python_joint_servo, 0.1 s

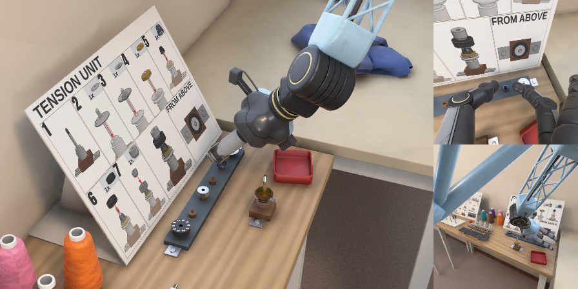R joints 51 52 46 128 43 -46 38, 704 -177 65, 59 -28 -76, -43 -90 0, 26, tips 0 -25 176, 30 124 158, 0 24 178, -30 124 158. Torso joints 480. Camera 532 808 778, 15 -80 -58, -98 -20 2
arm.servo_j([0.890, 0.909, 0.800, 2.237, 0.744, -0.811, 0.661])
arm.gripper.move(0.026)
arm.move_thumb(0.000, -0.025, 0.176)
arm.move_index(0.030, 0.124, 0.158)
arm.move_middle(0.000, 0.024, 0.178)
arm.move_ring(-0.030, 0.124, 0.158)
torso.move(0.480)

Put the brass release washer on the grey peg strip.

arm.servo_j([0.890, 0.903, 0.801, 2.237, 0.749, -0.807, 0.658])
arm.move_thumb(0.000, -0.026, 0.176)
arm.move_index(0.030, 0.124, 0.157)
arm.move_ring(-0.030, 0.124, 0.157)
